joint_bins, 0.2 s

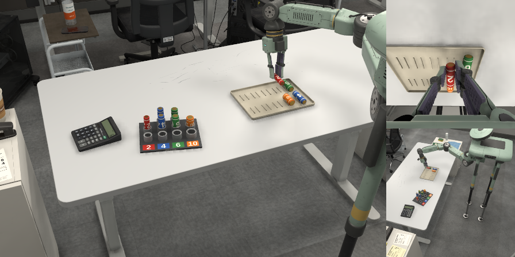R joints 31 98 -99 66 110 -97 -146, 804 23 71, -26 0 -97, 1 -100 0, 19. Torso joints 607. Base. Camera -512 848 956, 75 -27 -61, -35 -94 -1

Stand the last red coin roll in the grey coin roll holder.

128 129 127 128 129 128 128 22 128 128 128 128
